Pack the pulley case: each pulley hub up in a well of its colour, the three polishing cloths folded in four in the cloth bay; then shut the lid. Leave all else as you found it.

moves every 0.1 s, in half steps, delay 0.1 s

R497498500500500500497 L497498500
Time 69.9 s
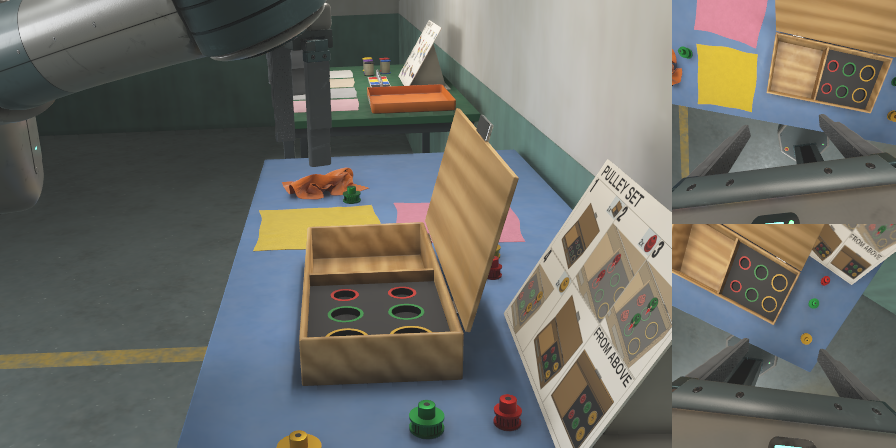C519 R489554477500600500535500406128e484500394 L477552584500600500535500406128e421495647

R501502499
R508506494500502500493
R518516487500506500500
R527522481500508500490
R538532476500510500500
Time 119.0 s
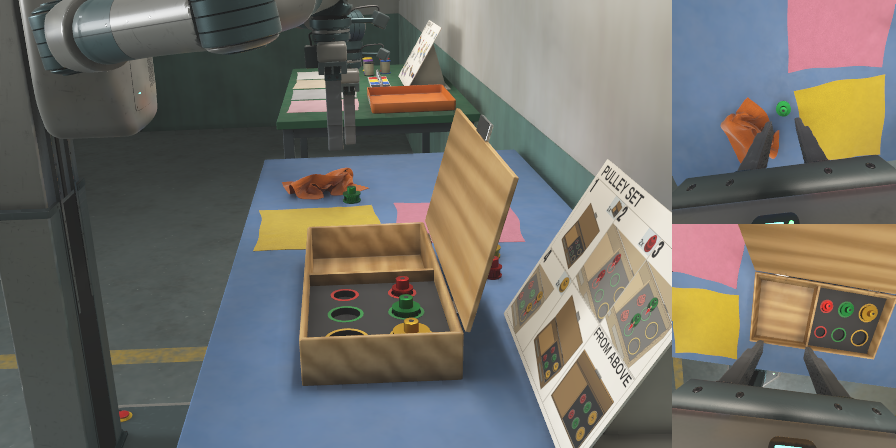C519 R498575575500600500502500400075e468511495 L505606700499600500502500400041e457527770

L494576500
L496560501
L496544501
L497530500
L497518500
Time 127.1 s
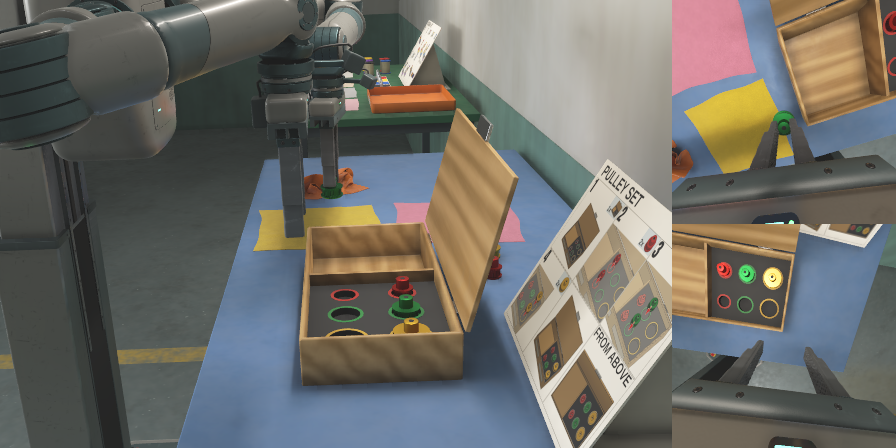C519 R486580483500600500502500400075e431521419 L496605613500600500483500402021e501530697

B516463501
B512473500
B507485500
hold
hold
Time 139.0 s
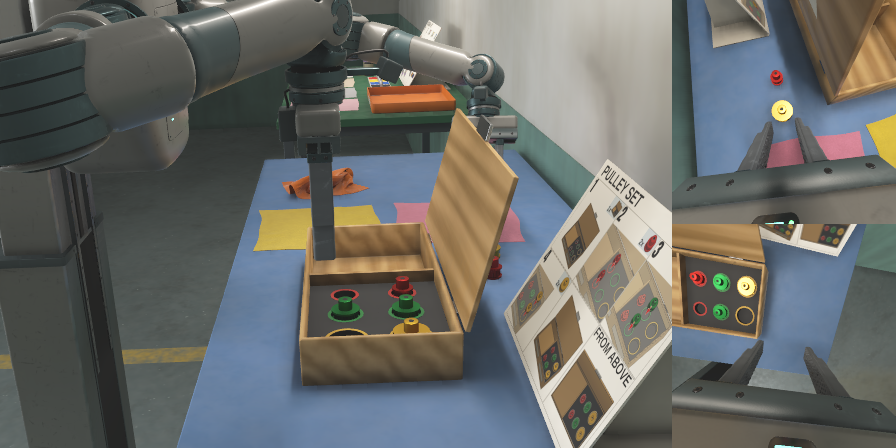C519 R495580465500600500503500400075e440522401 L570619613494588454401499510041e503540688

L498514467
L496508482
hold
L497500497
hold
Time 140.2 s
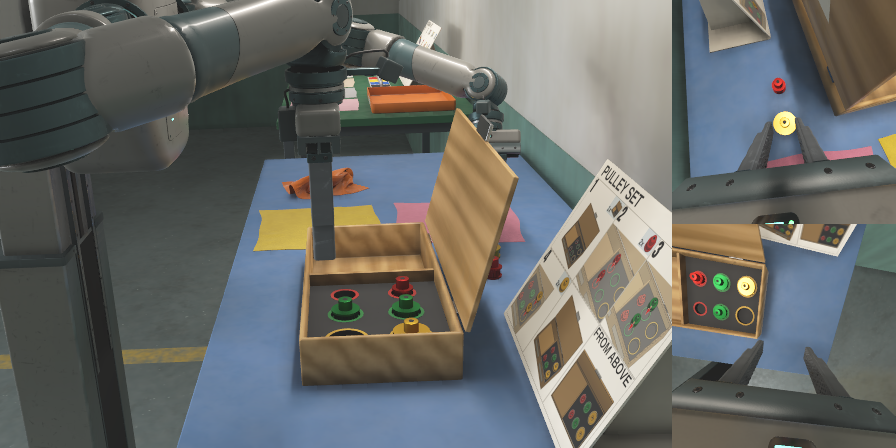C519 R495580465500600500503500400075e440522401 L570624605495588454401500510041e505543683

L496544479
L494544477
L496538482
L497528486
L498518490
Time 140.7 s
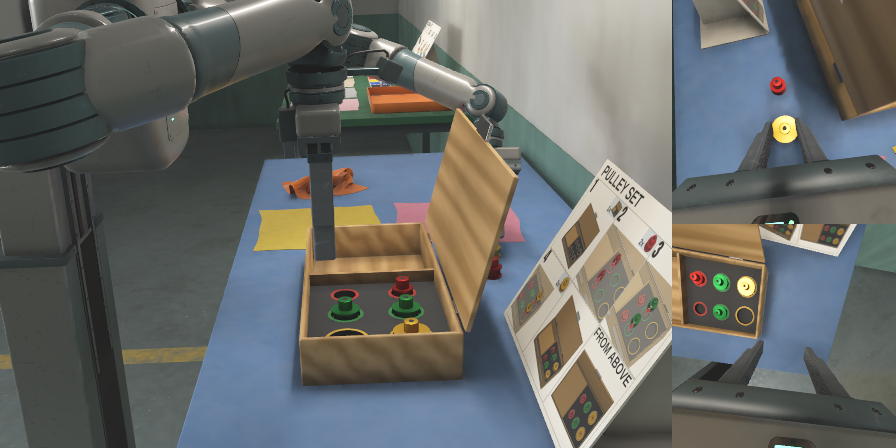C519 R495580465500600500503500400075e440522401 L570632601495589454401499510041e507548679

L497510494
hold
hold
hold
hold
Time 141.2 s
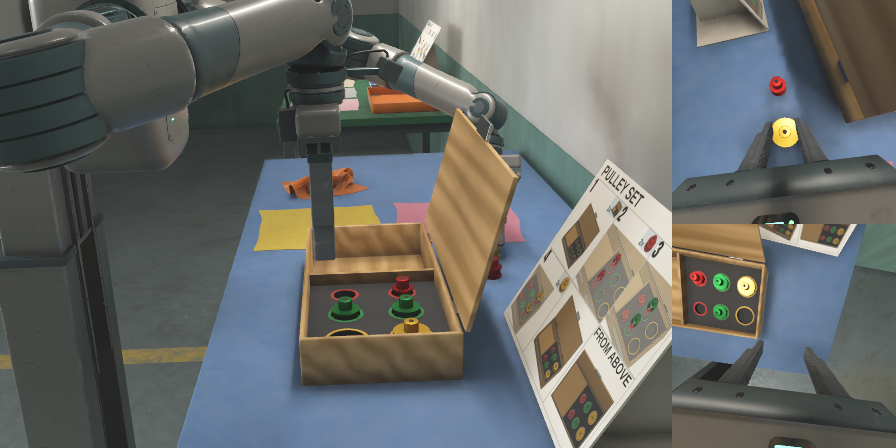C519 R495580465500600500503500400075e440522401 L570634599495589454401500510041e507549678

L499498501500500500492
hold
L499498501500500500492
hold
L499498501500500500492
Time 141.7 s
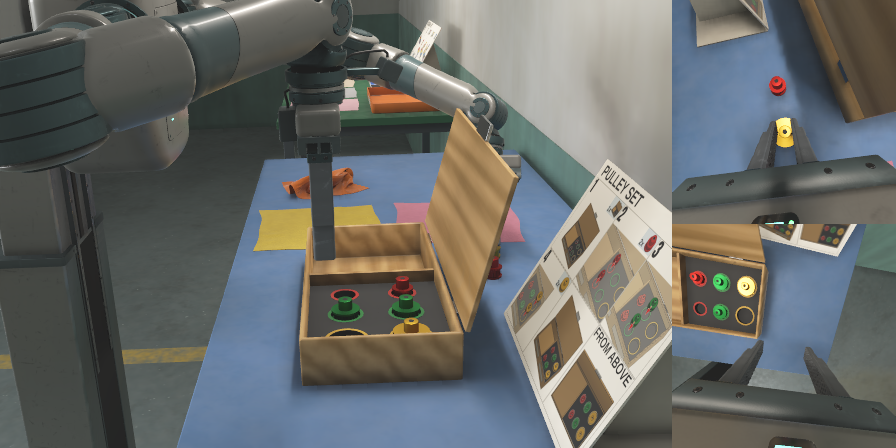C519 R495580465500600500503500400075e440522401 L570634599495589454401500510025e507549678

hold
L499498501500500500492
hold
L497498503499500499492
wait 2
L497498500500500500500
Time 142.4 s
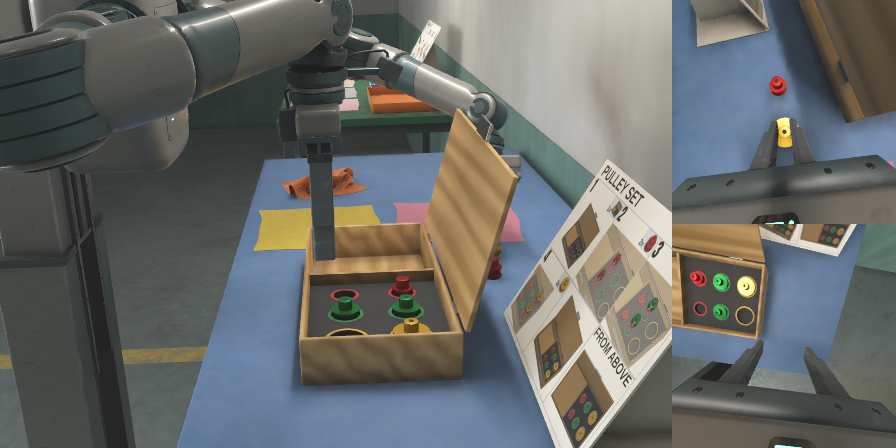C519 R495580465500600500503500400075e440522401 L570635599495588454401500510021e507549679

L497498500
hold
hold
L499488504
L500476511
L503460517
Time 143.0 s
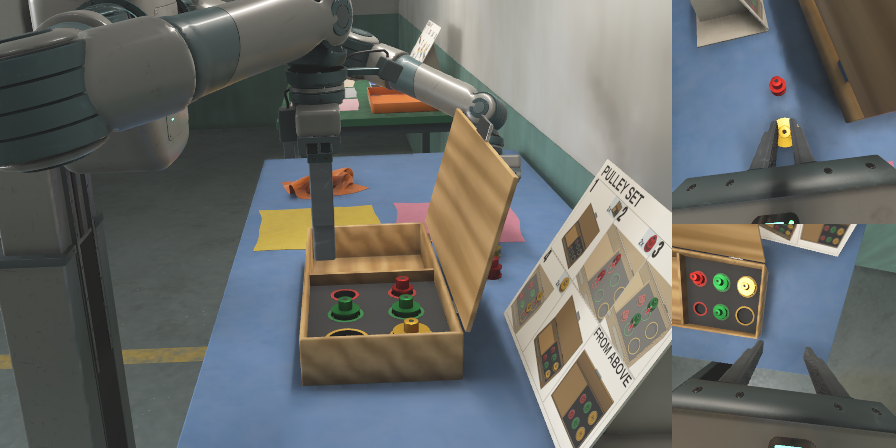C519 R495580465500600500503500400075e440522401 L570634599495588454401500510021e507549679

L502446524
L502434535
L500428551e489460531
L497430578e476460547
L491434598e467464557
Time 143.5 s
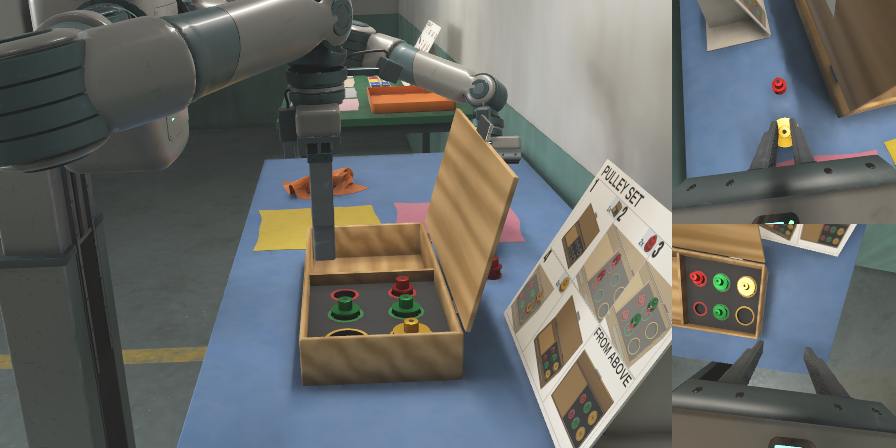C519 R495580465500600500503500400075e440522401 L571625605495589454400500510021e505544683

L480442609e458470565
L467448611e451470570
L451454598500492500500
L432460584500482500500
L410468566500472500500
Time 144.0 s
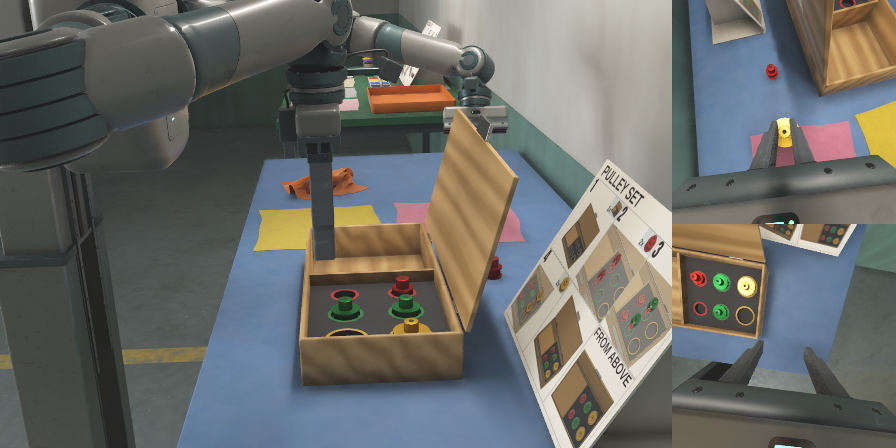C519 R495580466500600500503500400075e440522401 L567614624496588454400500509021e496537697

L393474549499466501500
L382478532499462501500
L377482517499460501500e393480577
L377484497499462501500e410476560
L381484476499466501500e423484547
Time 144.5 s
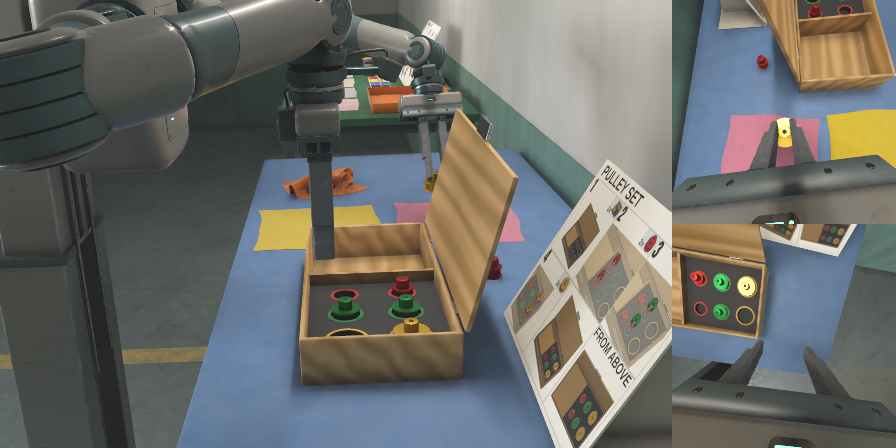C519 R495580466500600500503500400075e440522401 L547609634507589454401501486021e476532715

L388486452499468501500e449490529
L393486432499470501500
L397490419499470501500
L400490410499472501500
L401490406499472501500
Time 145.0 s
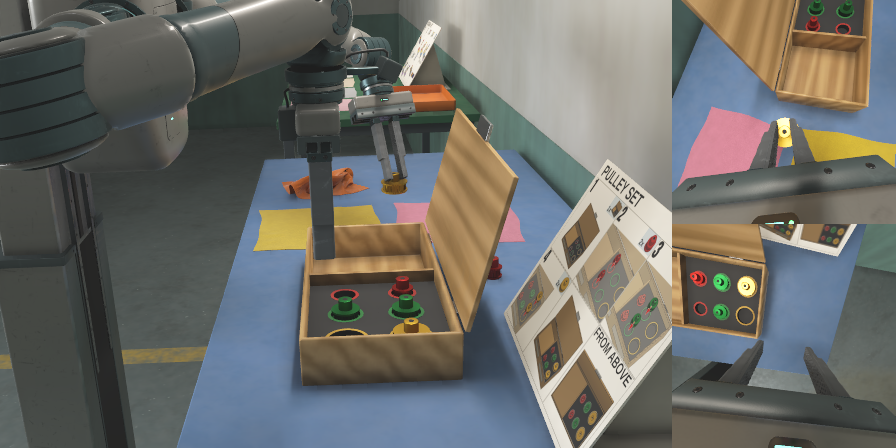C519 R495580466500600500503500400075e440521401 L526607625517589457407501464021e465530722

L406490402499472501500
L421492403499474501500
L450494428
L473496459
hold
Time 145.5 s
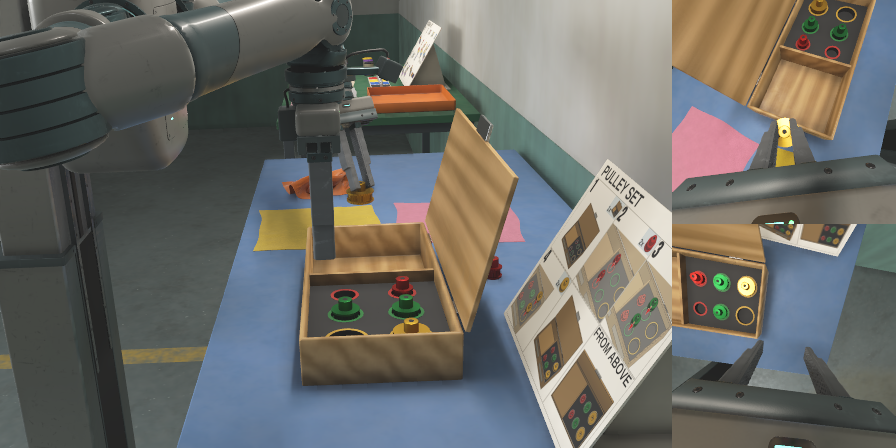C519 R495580466500600500503500400075e440521401 L509606607524589461414500449021e475535715

L494498497
hold
hold
hold
L499506501
L497512500
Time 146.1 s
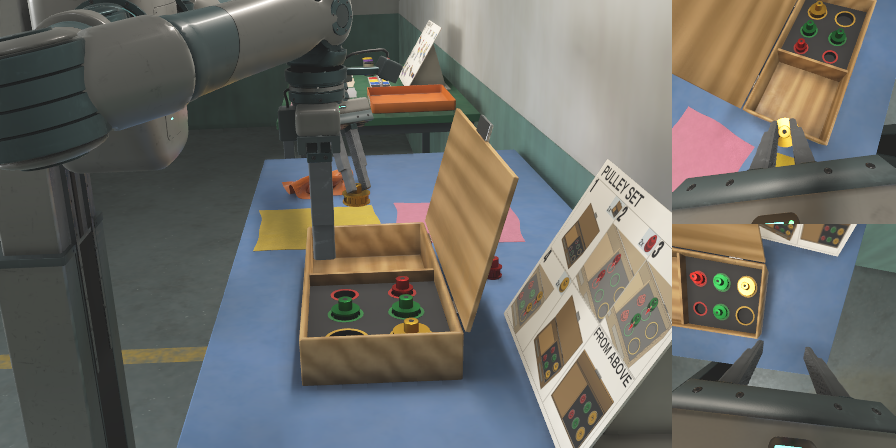C519 R495580466500600500503500400075e440521401 L508606605524589460415500447021e477535714

hold
hold
L499500501500498500500
hold
hold
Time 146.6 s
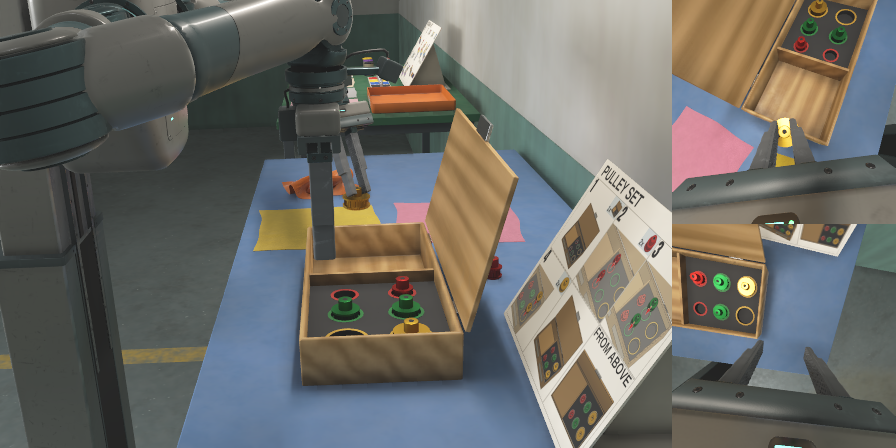C519 R495580466500600500503500400075e440521401 L508607605524589461415500447021e477537714

hold
L498498490499504499500
L501500479499508499500
L504500462499514499500
L507500445500518500500e555498461
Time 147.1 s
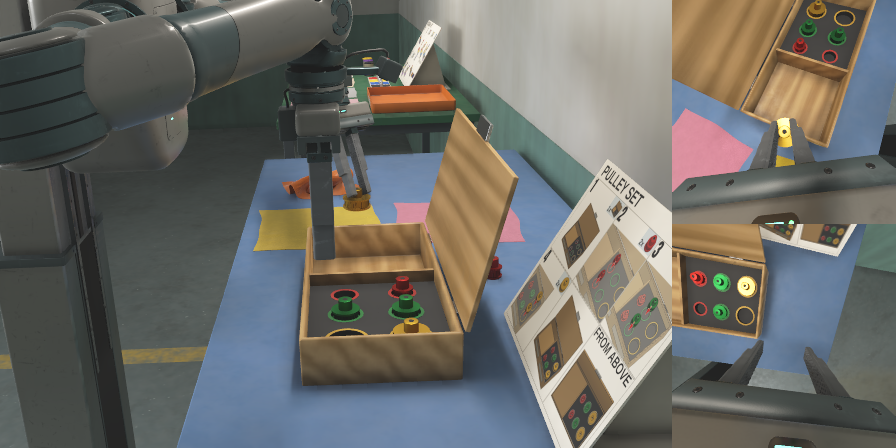C519 R495580466500600500503500400075e440521401 L508607603524588460414500449021e478537713

L508500426500524500500e572496444
L506498411499528499500
L503498394499526499500
L499498381499520499500
L494498371
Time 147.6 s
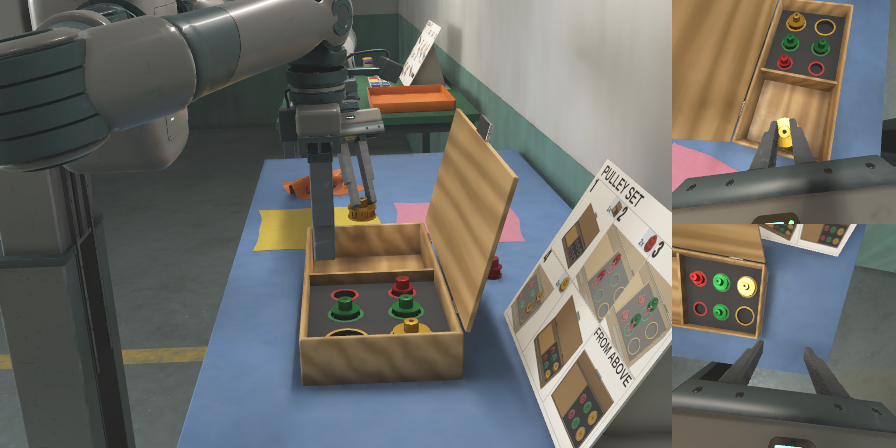C519 R495580466500600500503500400075e440522401 L510608587517588456407500463021e491537702

L490498367
L486498366e588522359
L483496366
L482498367
L482498367499502499500
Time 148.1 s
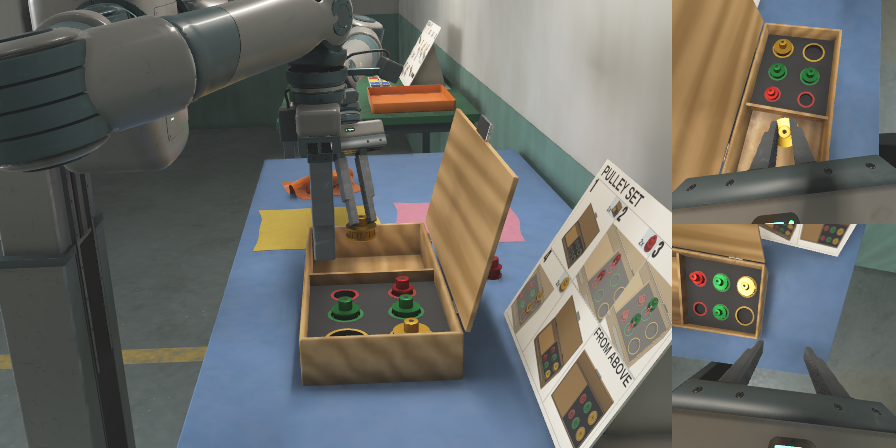C519 R495580465500600500503500400075e440521401 L508608560516588456406500467021e510542677

L480498366
L479498367499504499500
L479498367500504500500e533510355
L479498367500506500500e524506356
L479500367e517502357
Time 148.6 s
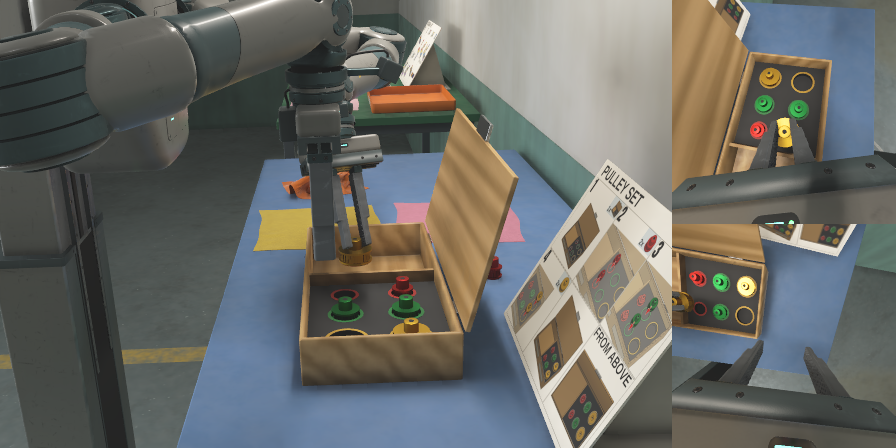C519 R495580465500600500503500400075e440521401 L505608534515588456405500469021e519546648

L479500367499504499500
L479500367499504499500
L480500371499504499500
L483510394
L488522421
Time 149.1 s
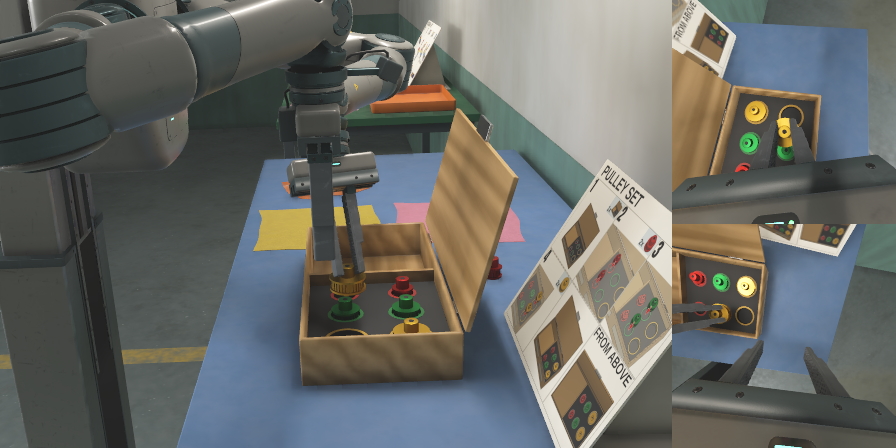C519 R495580465500600500503500400075e440521401 L502609508513589456404500471021e521547620

L491536455497502500500
L494544477
L496540493
L496532499
L497518500
